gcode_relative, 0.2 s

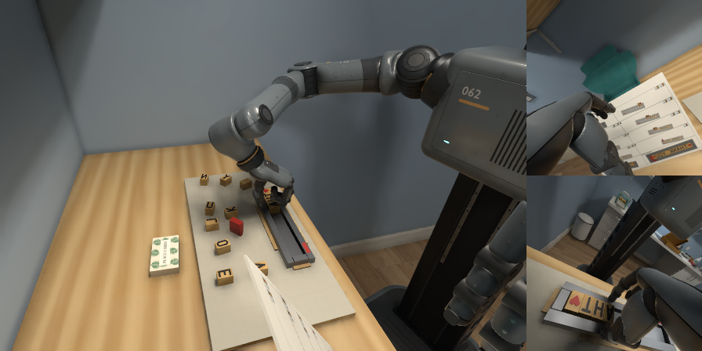R 442 -267 45, -1 0 -100, -87 49 1, 22, tips 16 20 123, 26 72 125, 6 44 66, -13 41 59. L 558 211 340, 0 0 -100, -100 0 0, 96, tips 17 13 122, 29 -106 123, 6 -107 125, -18 -107 121. Base. Camera 794 233 509, -45 -72 -53, -86 51 4

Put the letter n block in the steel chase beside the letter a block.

T1 G91 G1 X0.1 Y-0.1 Z0.8
T1 M100 (middle) 0.0 0.5 4.3
T1 M100 (ring) 0.1 -0.4 3.3
